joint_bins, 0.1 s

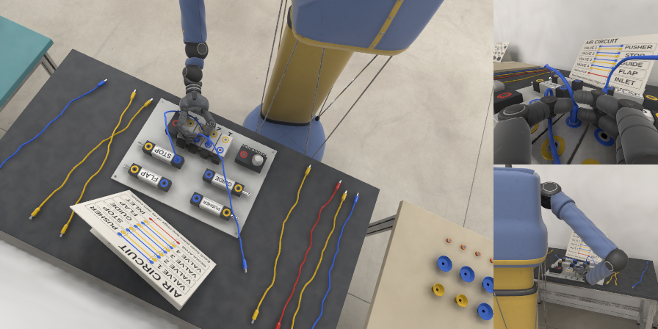R joints -55 39 0 112 21 24 124, 390 -475 81, 98 17 -9, 17 -98 0, 2, tips 0 -16 158, 15 5 159, -15 13 159. Torso joints 921. Base. Camera 882 -366 1251, -33 7 -94, -8 99 10

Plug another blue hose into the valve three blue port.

128 128 128 127 128 128 128 0 128 128 128 128 128 128 128 128 128 128 128 128 128
